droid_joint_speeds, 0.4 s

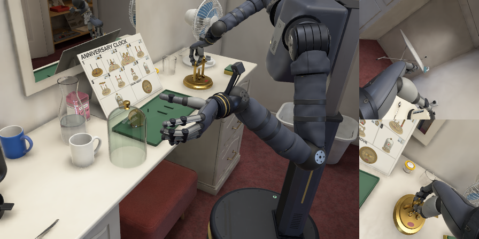R joints 41 90 -71 126 30 -62 94, 409 -431 135, 0 1 -100, 82 -57 0, 7, tips 14 35 124, 25 57 126, 6 58 125, -10 40 62, -21 40 55. L joints -10 25 33 130 -20 -53 138, 446 562 390, 97 20 12, 19 -98 10, 96, tips 15 12 123, 21 -106 124, 4 -106 125, -13 -107 122, -28 -104 102. Torso joints 737. Camera 372 1229 762, 5 -86 -51, -99 -9 5

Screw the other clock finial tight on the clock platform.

[0.33, -0.62, -0.01, -0.27, 0.47, -1.48, 1.35, 1.00, 0.000, 0.000, 0.000, 0.000, 0.000, 0.000, 0.000, 0.000, 0.000, 0.000, 0.001, -0.007, -0.002, 0.001, -0.003, 0.00, 0.01, 0.00, 0.00, 0.01, -0.01, 0.00, 0.00, 0.000, 0.000, 0.000, 0.000, 0.000, 0.000, 0.000, 0.000, 0.000, 0.000, 0.000, 0.000, 0.000, 0.000, 0.000, -0.003]
